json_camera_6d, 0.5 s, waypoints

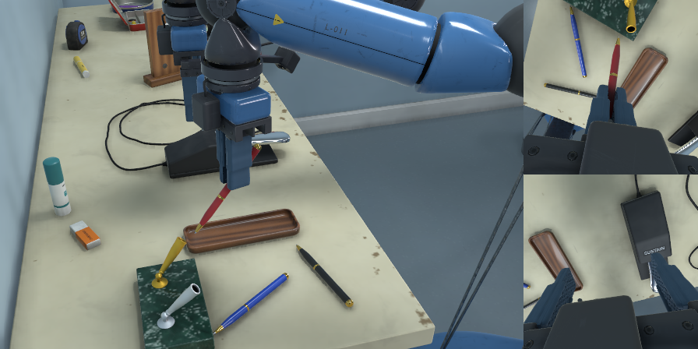R -104 -118 906, 2 85 53, -11 -52 84, 94. L -34 0 731, 0 86 51, -53 -44 73, 9. Camera 542, -2 -85 -53
{"right": {"position": [-0.104, -0.118, 0.906], "rotation": [-0.993, 0.075, -0.086, -0.113, -0.523, 0.845], "gripper": 0.094}, "left": {"position": [-0.034, 0.000, 0.731], "rotation": [-0.849, 0.268, -0.455, -0.528, -0.437, 0.728], "gripper": 0.009}}

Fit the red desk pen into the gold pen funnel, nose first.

{"right": {"position": [-0.105, -0.119, 0.906], "rotation": [-0.993, 0.075, -0.087, -0.113, -0.523, 0.845], "gripper": 0.094}, "left": {"position": [-0.051, 0.002, 0.751], "rotation": [-0.785, 0.319, -0.531, -0.619, -0.403, 0.674], "gripper": 0.000}}
